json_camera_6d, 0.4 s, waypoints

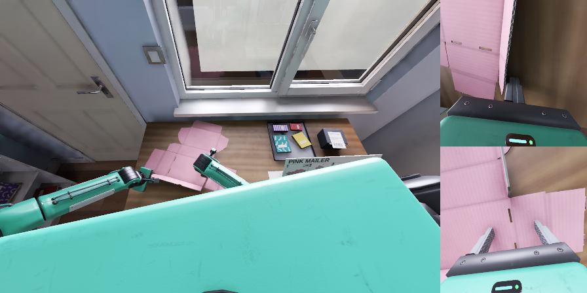R -66 148 894, 5 34 94, 96 24 -13, 90. L -373 188 859, 7 27 96, -28 93 -24, 0. Base. Head -12 60. Camera 865, 0 -50 -87
{"right": {"position": [-0.066, 0.148, 0.894], "rotation": [0.266, -0.911, 0.315, 0.963, 0.235, -0.134], "gripper": 0.090}, "left": {"position": [-0.373, 0.188, 0.859], "rotation": [0.958, 0.249, -0.143, -0.277, 0.931, -0.237], "gripper": 0.000}, "base": [0.000, 0.000, 0.000], "head": [-0.210, 1.049]}

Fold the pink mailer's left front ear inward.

{"right": {"position": [-0.067, 0.156, 0.907], "rotation": [0.262, -0.911, 0.317, 0.964, 0.232, -0.132], "gripper": 0.090}, "left": {"position": [-0.368, 0.161, 0.876], "rotation": [0.958, 0.244, -0.150, -0.274, 0.931, -0.239], "gripper": 0.000}, "base": [0.000, 0.001, 0.000], "head": [-0.206, 1.044]}
